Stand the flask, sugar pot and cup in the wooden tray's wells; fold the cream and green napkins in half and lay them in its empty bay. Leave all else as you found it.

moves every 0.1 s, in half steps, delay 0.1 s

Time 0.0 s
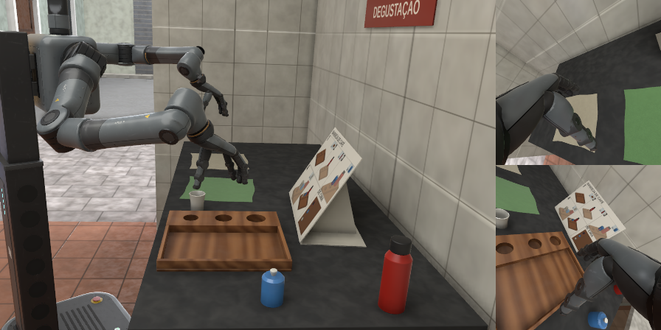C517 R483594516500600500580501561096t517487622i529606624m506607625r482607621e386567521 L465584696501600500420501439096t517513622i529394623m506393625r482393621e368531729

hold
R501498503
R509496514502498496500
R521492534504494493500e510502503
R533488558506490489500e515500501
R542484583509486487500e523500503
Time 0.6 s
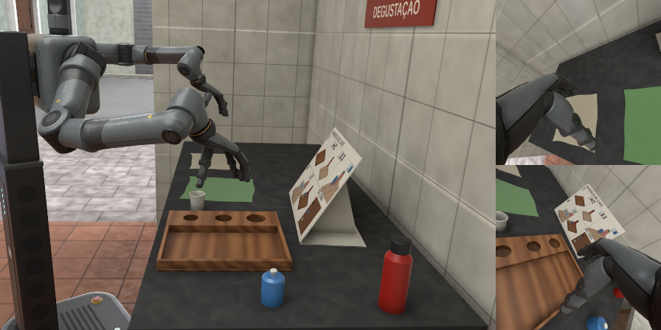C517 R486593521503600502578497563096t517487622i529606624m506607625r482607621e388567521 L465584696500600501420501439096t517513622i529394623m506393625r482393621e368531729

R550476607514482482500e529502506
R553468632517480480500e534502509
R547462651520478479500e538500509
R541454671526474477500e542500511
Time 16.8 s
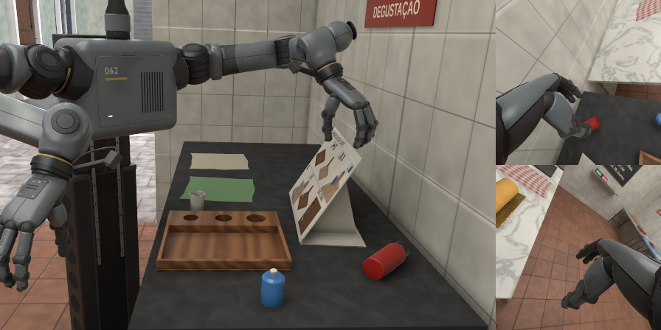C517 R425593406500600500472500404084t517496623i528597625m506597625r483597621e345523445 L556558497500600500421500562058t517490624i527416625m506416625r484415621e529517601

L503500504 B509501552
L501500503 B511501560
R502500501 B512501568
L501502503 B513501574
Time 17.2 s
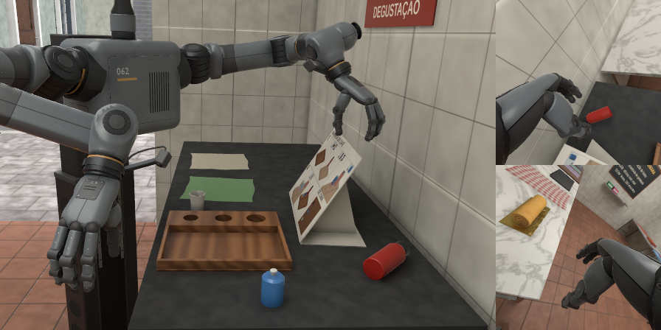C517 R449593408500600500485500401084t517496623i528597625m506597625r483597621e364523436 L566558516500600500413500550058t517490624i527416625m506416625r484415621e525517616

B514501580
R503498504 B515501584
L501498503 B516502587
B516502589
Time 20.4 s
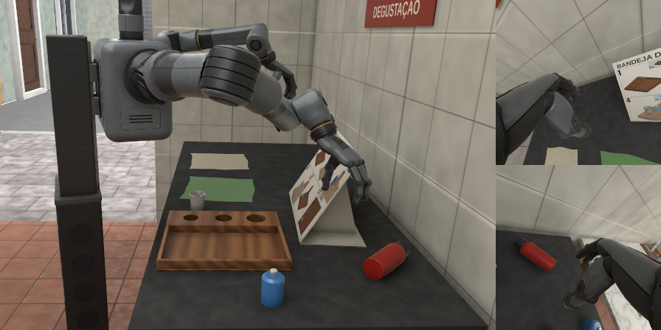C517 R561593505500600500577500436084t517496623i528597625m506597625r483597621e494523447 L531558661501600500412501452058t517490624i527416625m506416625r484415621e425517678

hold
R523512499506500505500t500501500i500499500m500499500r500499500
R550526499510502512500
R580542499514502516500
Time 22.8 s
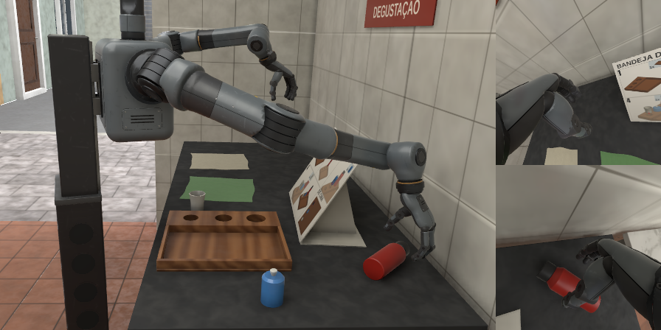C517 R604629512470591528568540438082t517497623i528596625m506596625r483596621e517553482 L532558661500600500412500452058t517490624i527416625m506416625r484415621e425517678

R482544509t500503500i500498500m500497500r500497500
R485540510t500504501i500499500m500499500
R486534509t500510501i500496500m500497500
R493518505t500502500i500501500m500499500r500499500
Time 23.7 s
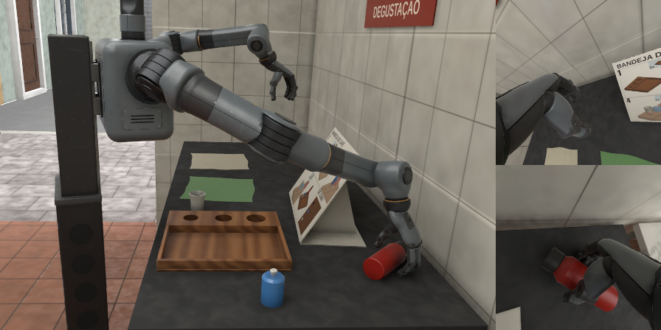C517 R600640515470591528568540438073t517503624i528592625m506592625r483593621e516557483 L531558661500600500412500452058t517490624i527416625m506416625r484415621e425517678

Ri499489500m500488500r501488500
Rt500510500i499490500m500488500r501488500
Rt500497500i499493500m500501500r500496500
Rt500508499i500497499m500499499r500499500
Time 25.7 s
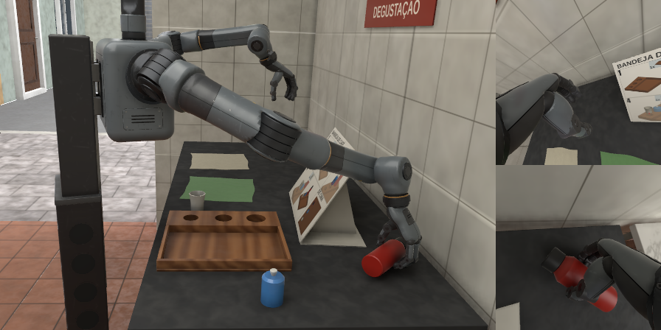C517 R597634513470591528568541439052t517513624i527581625m506581625r484581621e513553473 L532559662500600500412500452058t517490624i527416625m506416625r484415621e425517678

R454446476523484499500e462458417
R449458480530482500500e459460424
R450468487532480499500e457460432
R450472492532480499500
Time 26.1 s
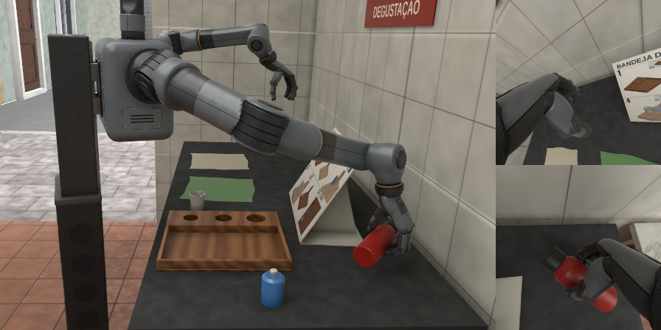C517 R589624509468586539574548453052t517513624i527581625m506581625r484581621e506547460 L532558661500600500412500452058t517490624i527416625m506416625r484415621e425517678

R450472496532480499500
R449474498534480500500
R449476503534482500500
R450478510533482497500
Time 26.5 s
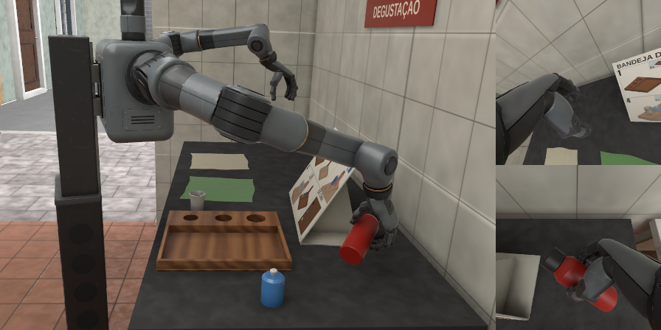C517 R577619508463576553580555477052t517513624i527581625m506581625r484581621e497539449 L532558661500600500412500452058t517490624i527416625m506416625r484415621e425518678

R450480514533480497500
R449480516532480499500
R449482520532480499500
R448484527533480497500
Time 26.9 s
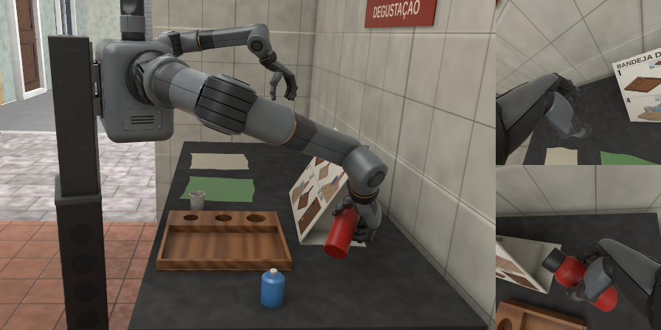C517 R566614512456563564583556502052t516513624i527581625m506581625r484581621e491535444 L532558661500600500412500452058t517490624i527416625m506416625r484415621e425518678

R447486531532482499500
R447488533532482499500
R446490537532480499500
R446492542532480499500t504527495
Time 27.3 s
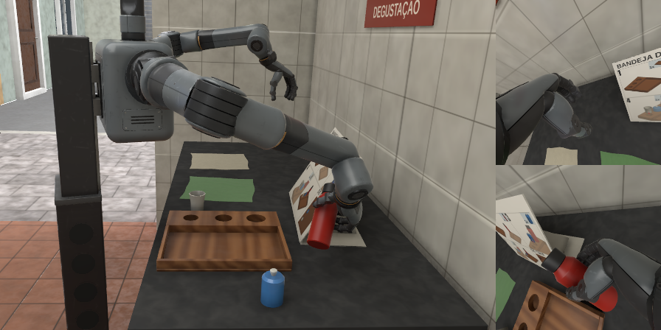C517 R554611518447548570582551527052t516513624i527581625m506581625r484581621e487537442 L532558661500600500412500452058t517490624i527416625m506416625r484415621e425518678

R446494546532480499500
R443494552532480499500
R443496556532482499500
R443498561532482499500
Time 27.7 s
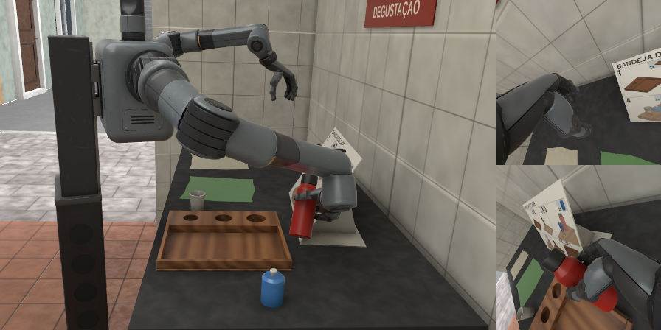C517 R542609529437532571577540550052t517513624i527581625m506581625r484581621e484546442 L532558661500600500412500452058t517490624i527416625m506416625r484415621e425518678

R442500567532480499500
R443500570530480498500e485578528
R441502573530482498500e486578535
R442502576532482499500e494572542
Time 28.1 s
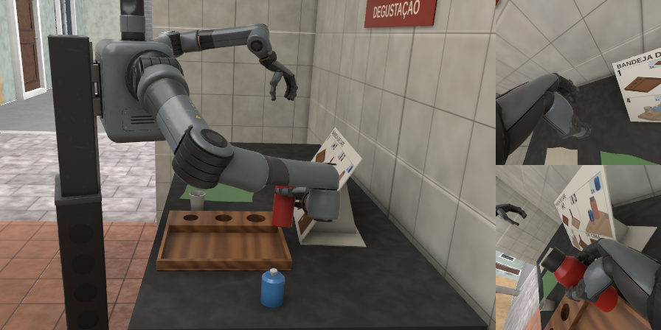C517 R528609545427515566568522570052t517513624i527581625m506581625r484581621e480566448 L532558661500600500412500452058t517490624i527416625m506416625r484415621e425517678

R443504578530482498500e499566549
R448504572528484499500e501558550
R460504556522488498500
R473504538513492498500
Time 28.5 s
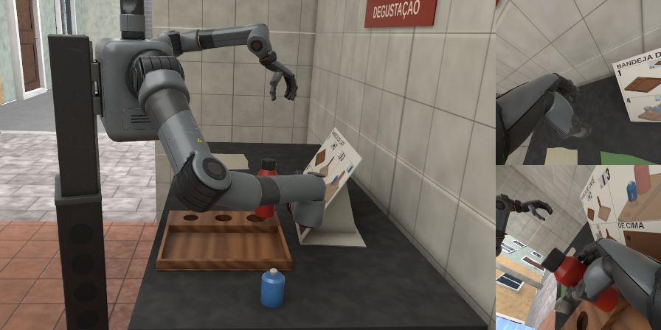C517 R518610559419504559559506581052t517513624i527581625m506581625r484581621e480576456 L532558661500600500412500452058t517490624i527416625m506416625r484415621e425517678

R484500521507494499500
R493498510
hold
hold
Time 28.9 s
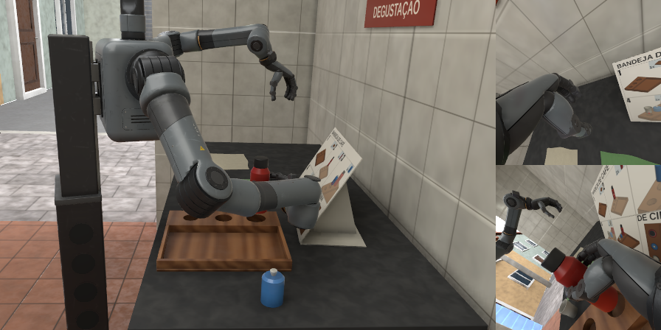C517 R514610565417500555555500583052t517513624i527581625m506581625r484581621e481581461 L532558661500600500412500452058t517490624i527416625m506416625r484415621e425517678

R498500499
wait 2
R500498500
R499500502
R497508505503500499500
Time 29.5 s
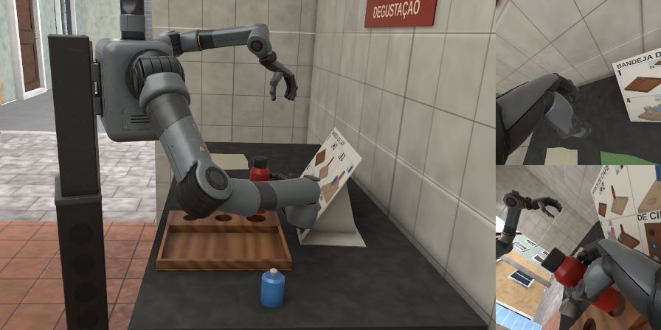C517 R513610565417500555555500583052t517513624i527581625m506581625r484581621e481581461 L532558661500600500412500452058t517490624i527416625m506416625r484415621e425517678

R495518506504500497500
R493522505
R496522503
R497520501
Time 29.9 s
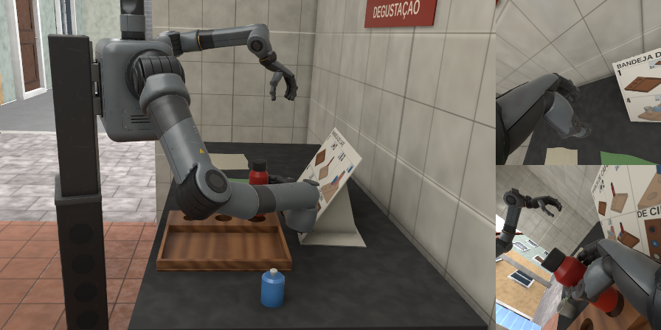C517 R513614566417500555555498583052t517513624i527581625m506581625r484581621e480583463 L532558661500600500412500452058t517490624i527416625m506416625r484415621e425517678

R497516501
R500514500
R500514500
R500514500
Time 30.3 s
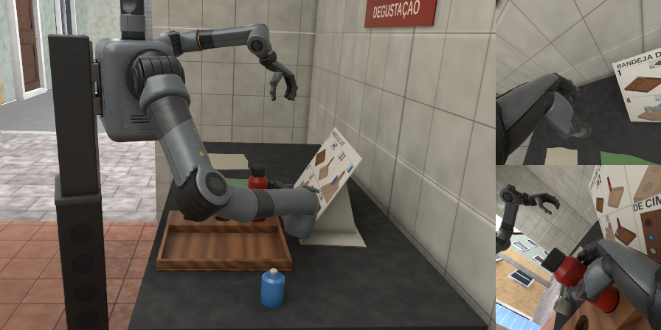C517 R512618566417500555555498583052t517513624i527581625m506581625r484581621e480584464 L532558661500600500412500452058t517490624i527416625m506416625r484415621e425517678

R500512500
hold
hold
hold
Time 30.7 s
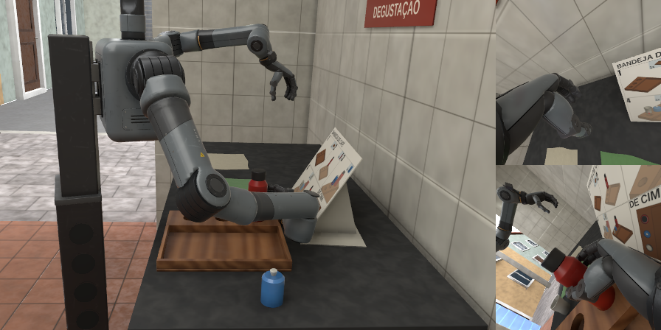C517 R513620566417501555555498583052t517513624i527581625m506581625r484581621e480585466 L532558661500600500412500452058t517490624i527416625m506416625r484415621e425517678

R500506500
R500514500
R500514500
R500512500t502521497i499489499m500492498r500498500
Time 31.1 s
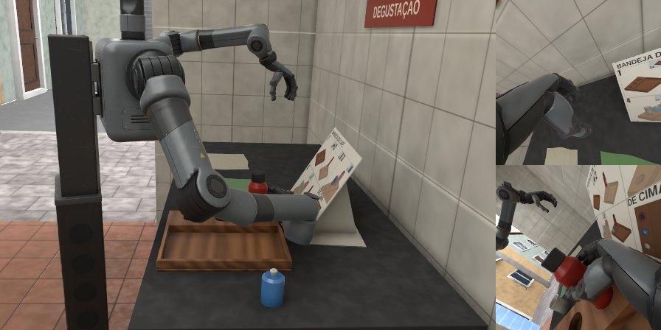C517 R513623567417500555555498583052t517513624i527581625m506581625r484581621e480586467 L532558661500600500412500452058t517490624i527416625m506416625r484415621e425517678

Rt501507500i500496500m500497500r500499500
Rt500499500i500501500m500501500r500501500
Rt500499500i500501500r500502500
Rt500499500i500502500m500502500r500502500
Rt500498500i500502500m500502500r500503500
Rt500494500i501505500m500506500r499506500
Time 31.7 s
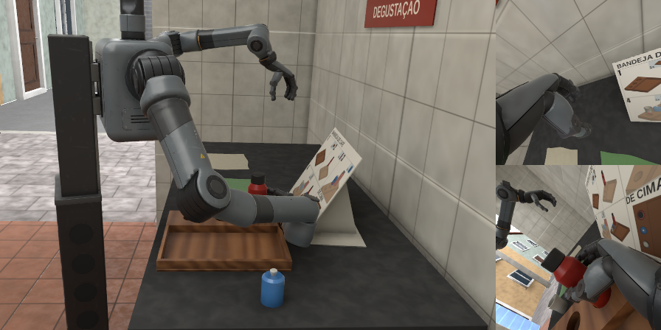C517 R513623567417501555555498583057t517510624i527583625m506583625r484583621e480587468 L531558661500600500412500452058t517490624i527416625m506416625r484415621e425517678

Rt500494500i501507500m500507500
Ri500504500m500504500r500504500
hold
R501498498t500496500i500503500m500503500r500504500
R515486488t500491500i501509500m500509500r499509500
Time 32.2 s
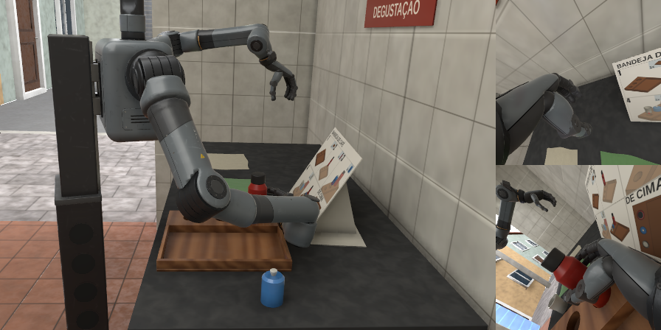C517 R513623567417501555555498583068t517504624i527589625m506589625r484588621e480587467 L531558661500600500412500452058t517490624i527416625m506416625r484415621e425517678

R528472476r499509500
R537462468e517476480
R539460460498500499500t500499500
R536460440496502498500
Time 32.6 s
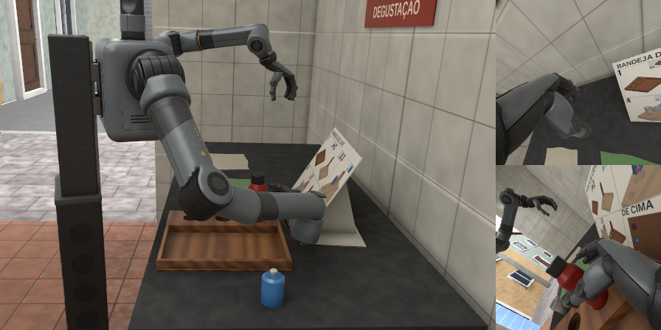C517 R518618562417501555555498583086t517495624i528598625m506598625r483598621e482584465 L531559661500600500412500452058t517490624i527416625m506416625r484415621e425517678

R528462420495504497500
R530466409489506494500
R536468406484508492500e479460453
R547472410481512490500e484458458
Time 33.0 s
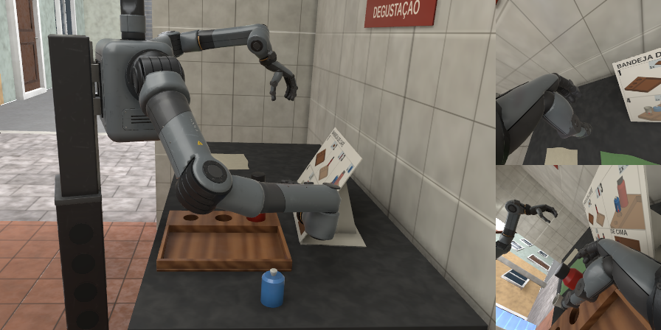C517 R525610546419506558558501582086t517495624i528598625m506598625r483598621e481575455 L532558661500600500412500452058t517490624i527416625m506416625r484415621e425517678

R555476416476514490500t500502500i500498500m500498500r500497500e496448460
R562480424473516488500t500507500i499493500m500492500r501494500e504444466
R564486434471516487500t500502500i500500499m500500499r500495500e507448474
R561490444471516487500t500510501i500496501m500498500r500496500e510452481
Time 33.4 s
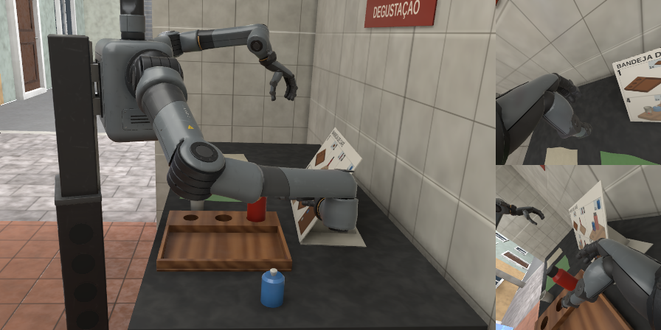C517 R538605525428526564568511572077t517500624i528593625m506593625r483594621e479562445 L532558661500600500412500452058t517490624i527416625m506416625r484415621e425517678

R562492451472518485500t500502500i500498500m500497500r500496500e511452483
R558496458472518485500i500495500r500496500
R554498461472518485500t500500499i500498499m500495500r500497500
R552500466471516487500i500497500m500497500
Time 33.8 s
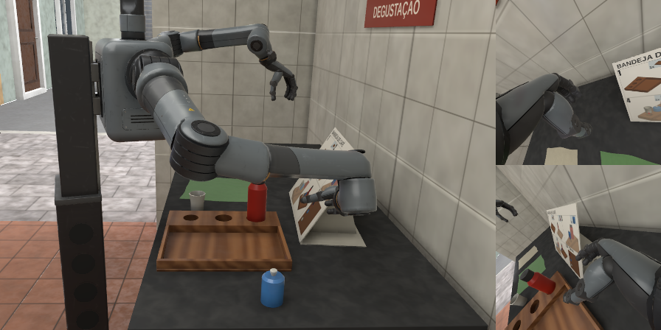C517 R551605515440547565578519559071t517503624i528590625m506591625r484589621e481552442 L532558661500600500412500452058t517490624i527416625m506416625r484415621e425517678

R549502471471516487500t500502500i500498500
R545502474472518485500t500507500i500495500m500497500
R543502475470518484500t499501500i500499500m500499500
R538504475469518486500t500505500i500498500m500498500
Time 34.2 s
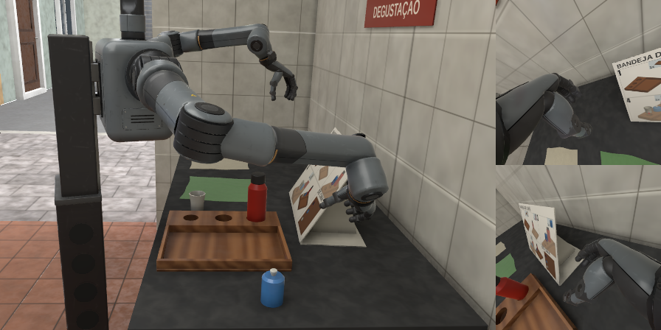C517 R561605509452564560586522546066t517505624i527588625m506588625r484589621e482546441 L532558661500600500412500452058t517490624i527416625m506416625r484415621e425517678

R534504477471518487500t500498500i500501500m500501500
R530506482471518487500i500501500
R527506483470516484500
R525506482470516484500
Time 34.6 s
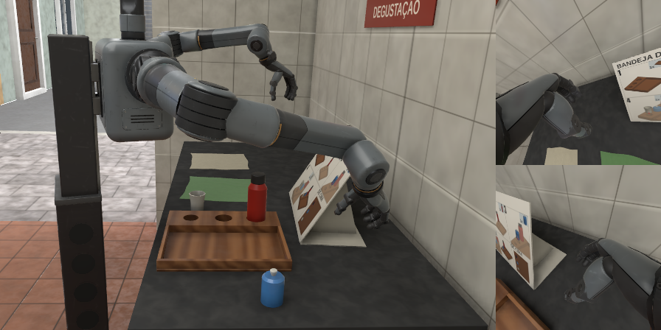C517 R569607503466580549593522529064t517507624i527587625m506588625r484589621e484536440 L531558661500600500412500452058t517490624i527416625m506416625r484415621e425517678

R523506483471518487500
R517508484471518487500
R515508485470518484500
R509508487470518484500
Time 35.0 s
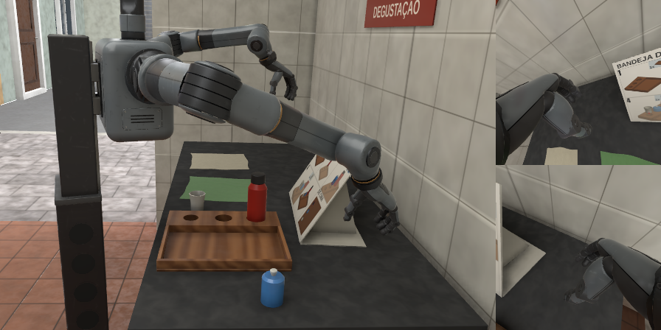C517 R575609499480592533598517513065t517506624i527588625m506588625r484589621e485529441 L531558661500600500412500452058t517490624i527416625m506416625r484415621e425517678

R507508488470518484500
R503510486470518484500
R502508488472516485500
R501504489477514488500
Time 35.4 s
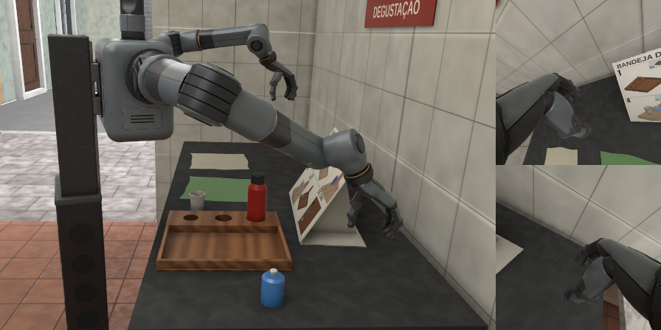C517 R577611495493599513600507497065t517506624i527588625m506588625r484589621e484531440 L531558661500600500412500452058t517490624i527416625m506416625r484415621e425517678

R501502494482510491500
hold
hold
hold
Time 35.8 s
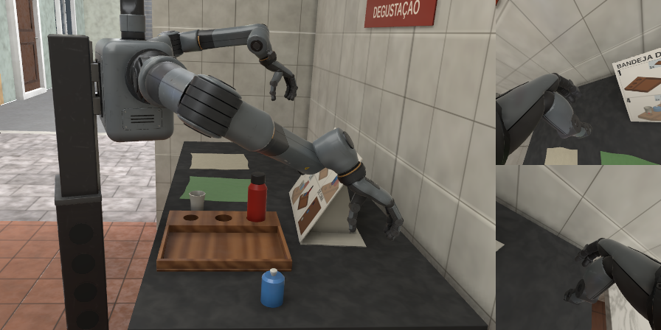C517 R577611493500600500599500489065t517506624i527588625m506588625r484589621e485535441 L532558661500600500412500452058t517490624i527416625m506416625r484415621e425517678

B497500500
B488500500
B474500500
B461500502
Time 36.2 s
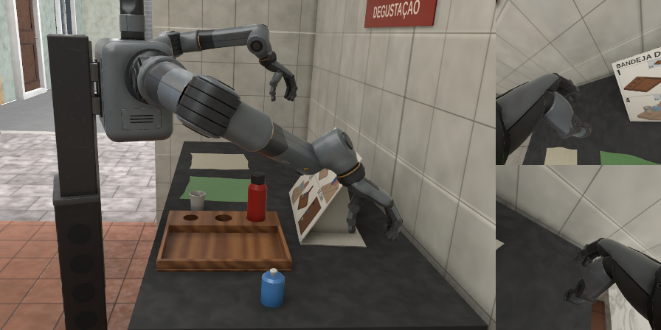C517 R576612492500600500599500488065t517506624i527588625m506588625r484589621e482535440 L531559661500600500412500452058t517490624i527416625m506416625r484415621e424517678

R488494493 B451499505
B443499505
B439499504
B438499501
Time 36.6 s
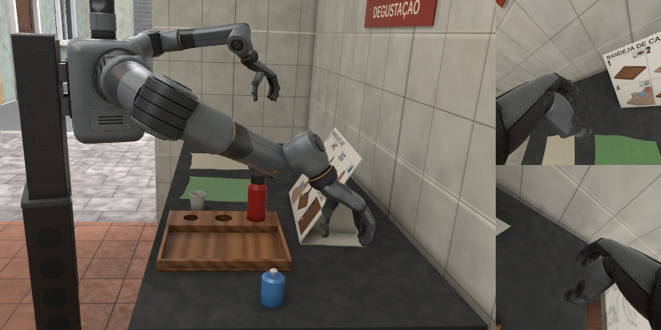C517 R556612484500600501599500488065t517506624i527588625m506588625r484589621e464535432 L511558652500600500412500452058t517490624i527416625m506416625r484415621e405517670

B439499501
B444499500
B451499500
B462499499
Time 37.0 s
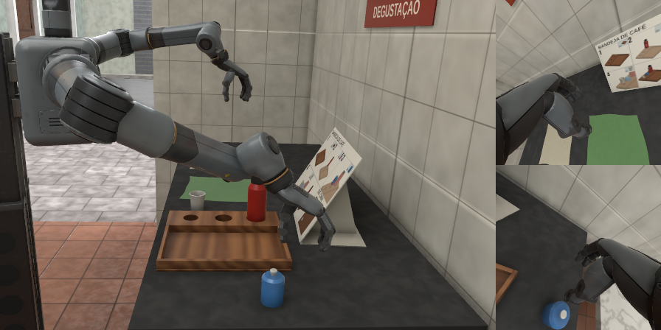C517 R532612474500600501599500489065t517506624i527588625m506588625r484589621e440535422 L487558643500600500412500452058t517490624i527416625m506416625r484415621e381517660

B474499499
B487499498
hold
hold
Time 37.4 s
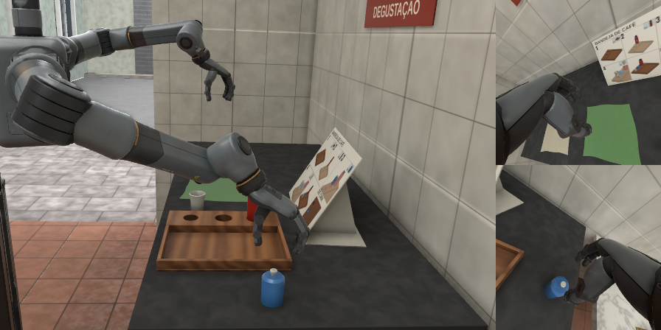C517 R520611470501600501599499489065t517506624i527588625m506588625r484589621e429535417 L474558638501600500413501451058t517490624i527416625m506416625r484415621e369517655

hold
hold
hold
hold
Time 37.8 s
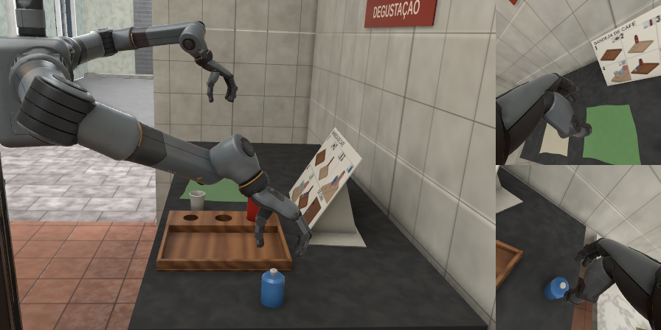C517 R521612470500600500599500489065t517506624i527588625m506588625r484589621e429535417 L476559638500600500412500452058t517490624i527416625m506416625r484415621e370517655

hold
hold
hold
R496522503 B500500500
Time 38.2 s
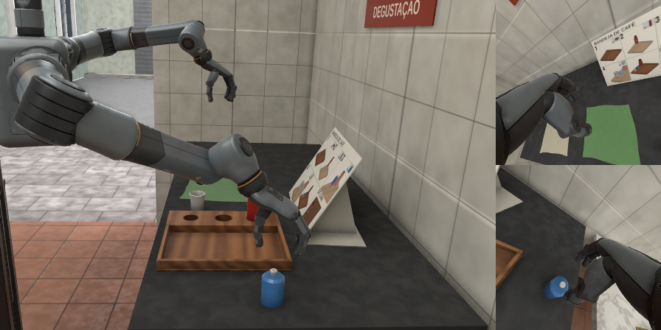C517 R521612470500600500599500489065t517506624i527588625m506588625r484589621e429535417 L476559638500600500412500452058t517490624i527416625m506416625r484415621e370517655

R495546506
R495558506
R497560505
R498556504
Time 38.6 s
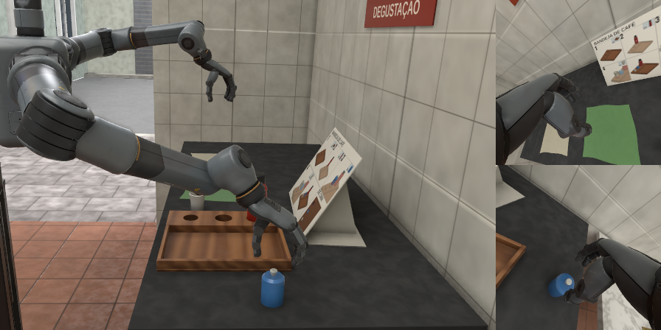C517 R520621471500600500599500489065t517506624i527588625m506588625r484589621e429545419 L476558638500600500412500452058t517490624i527416625m506416625r484415621e370517655

R499550502t500502500i500498500m500497500r500497500
R500546500t500501500i500499500m500499500r500496500
R500542500t500507500i500496500m500498500
R500524500t500499500i500501500
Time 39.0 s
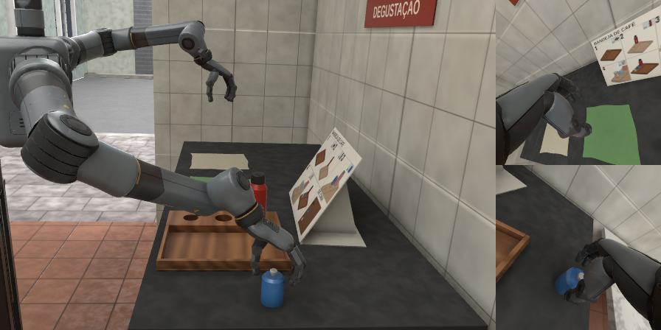C517 R520632471500600500599500489063t517507624i527587625m506587625r484586621e428553421 L476558638500600500412500452058t517490624i527416625m506416625r484415621e370517655

R500508500t500505500i500497500m500497500
Rt500499500i500499500m500498500
Rt500504500i500497500m500499500r500495500
Rt499500500m500498500r500498500
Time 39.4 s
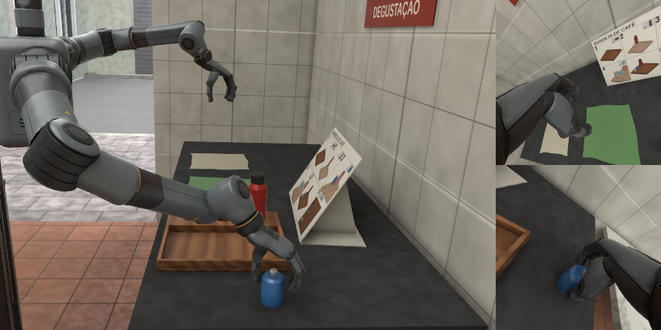C517 R520635471500600500599500489058t517510624i527584625m506584625r484585621e428554421 L476558638500600500412500452058t517490624i527416625m506416625r484415621e370517655

Rt500506500i499493500m500492500r501493500
Rt500510500i499489500m500488500r501489500
Rt500510500i499488500m500488500r501488500
Rt500500499i500500499m500500499r500496500
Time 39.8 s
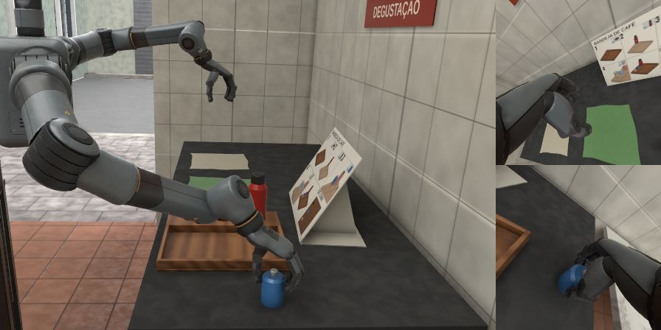C517 R520635471500600500599500489047t517514624i526578625m506578625r485577621e428554421 L476558638500600500412500452058t517490624i527416625m506416625r484415621e370517655

Rt500506499i500501500m500500499
Rt501514498i500498499m500498498
Rt501515498i500495499
Rt501516497i499491498m500491498r500499500
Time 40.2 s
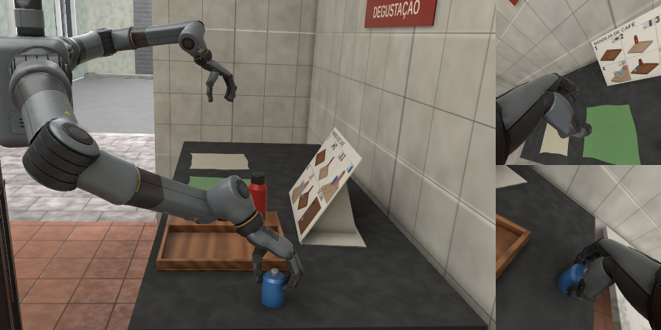C517 R520635471500600500599500489044t517517624i526576625m506579625r485573621e428554421 L476558638500600500412500452058t517490624i527416625m506416625r484415621e370517655

Rt500514498r500496500
Ri499491499
hold
R499496502t501515498 L499504497t500503500i500497500m500497500r500498500
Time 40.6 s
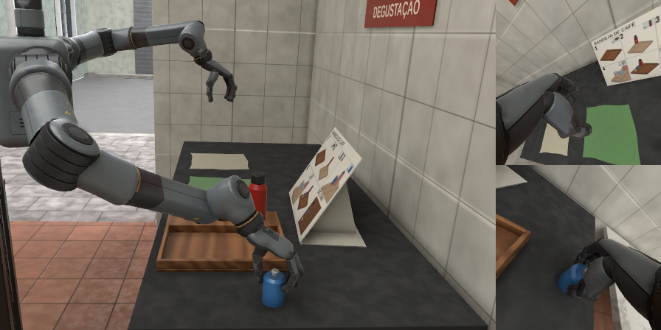C517 R520635471500600500599500489043t517517624i526574624m506578625r485570621e428554421 L476558638500600500412500452058t517490624i527416625m506416625r484415621e370517655

R500482500 L495522484500504500500t500506500i501495500m500494500r500495500
R500466500 L489544469500510500500m500495500
R498462499 L483562455500512500500
R498464499 L480574444500514500500t500501500
